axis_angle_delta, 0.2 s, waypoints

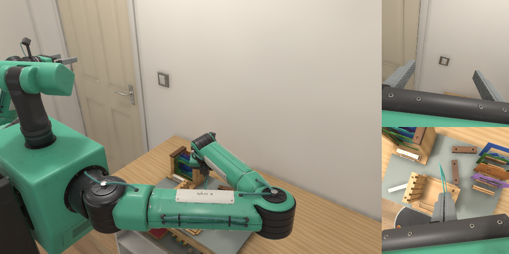R 537 -215 249, 36 21 -91, 49 -87 0, 0. L 420 455 627, 100 5 -7, 5 -100 5, 110. Base. Camera -220 -757 1009, 67 55 -50, 63 -78 -1

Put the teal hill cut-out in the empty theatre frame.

right position: -1.2 1.8 0.2; rotation: 0.00 0.03 1.00 17.5; gripper: 0.0
left position: 0.0 0.0 0.0; rotation: 0.40 -0.90 -0.14 0.1
base: 0.0 0.0 0.0
